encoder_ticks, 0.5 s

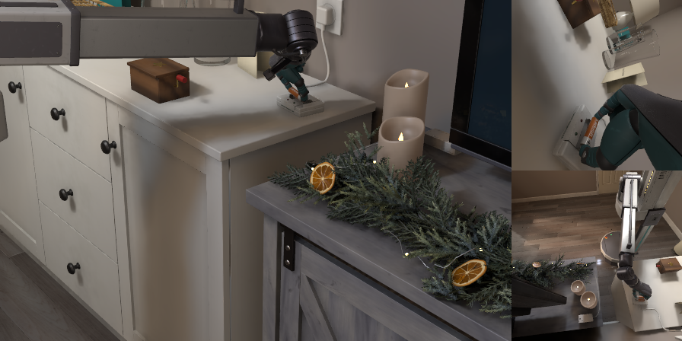R joints -74 84 312 49 -70 -118, 158 855 45, -1 47 -88, -99 14 9, 24, tips 15 15 122, 15 75 123, 7 32 70, -8 29 64, -17 31 57. Torso joints 606. Camera 1460 -315 698, -70 57 -44, 63 78 1
1212,3002,312,2605,1253,701,24,15,15,122,15,75,123,7,32,70,-8,29,64,-17,31,57,606

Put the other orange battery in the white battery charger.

1215,3000,313,2605,1252,697,9,16,27,120,16,62,122,7,32,70,-8,28,63,-17,31,57,606
